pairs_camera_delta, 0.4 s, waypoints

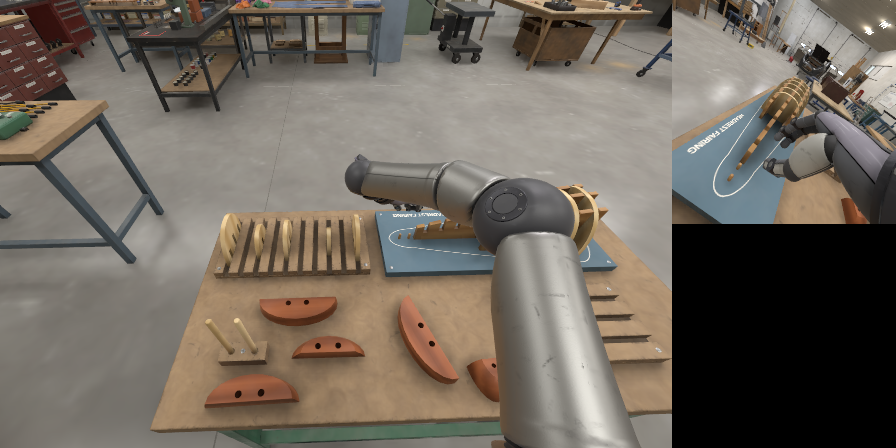R 178 -45 685, 18 41 89, 98 -16 -13, 26, tips 13 20 105, 20 59 105, 5 59 105, -8 34 55. Base. Camera 648, 0 -69 -72

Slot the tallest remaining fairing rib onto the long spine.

position x=-120 y=+13 z=+6 rotation rx=-0.9 ry=-0.6 rz=-0.3 grip=-1 thumb thumb_x=+0 thumb_y=+0 thumb_z=+0 index index_x=+0 index_y=+0 index_z=+0 middle middle_x=+0 middle_y=+0 middle_z=+0 ring ring_x=+0 ring_y=+0 ring_z=+0
